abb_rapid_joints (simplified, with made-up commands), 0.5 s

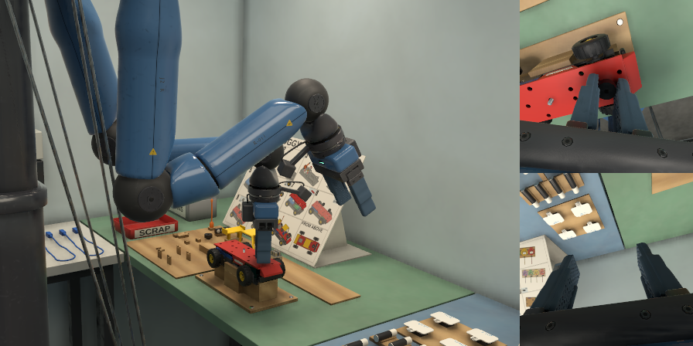R joints 11 -11 134 2 -93 -3, 438 -281 259, 50 -7 -87, 14 99 0, 68. L joints -43 9 87 0 -96 -166, 386 -65 97, 0 0 -100, -48 -88 0, 21. Torso joints 796. Base. Camera -414 -1189 595, 56 80 -23, 82 -57 2
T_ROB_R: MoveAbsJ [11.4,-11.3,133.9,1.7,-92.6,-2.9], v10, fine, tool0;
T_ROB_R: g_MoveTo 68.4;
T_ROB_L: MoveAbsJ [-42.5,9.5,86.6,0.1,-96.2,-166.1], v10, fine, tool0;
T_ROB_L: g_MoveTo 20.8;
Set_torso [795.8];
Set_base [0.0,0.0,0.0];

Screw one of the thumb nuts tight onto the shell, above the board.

T_ROB_L: MoveAbsJ [-42.5,9.5,86.5,0.1,-96.1,-147.3], v10, fine, tool0;
T_ROB_L: g_MoveTo 35.8;
